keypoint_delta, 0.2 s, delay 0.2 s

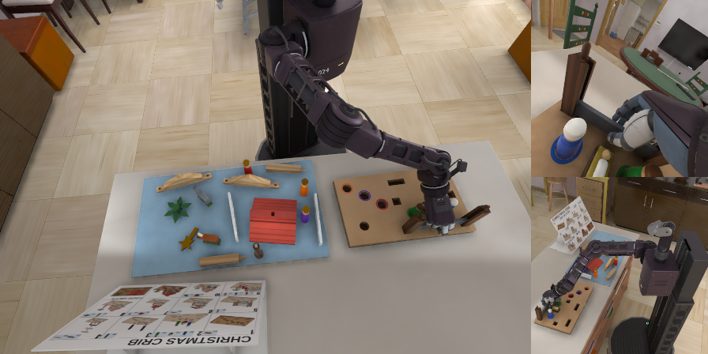R 429 806 280, 22 98 -5, 9 -7 -99, 17, tips 12 25 105, 20 55 105, 6 55 106, -8 36 49, -17 32 46. Base. Camera 1597, -6 87 48, 100 7 0

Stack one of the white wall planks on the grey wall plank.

R499479500501501505501500496t500498500i500500500m500501499r500497505l500501504
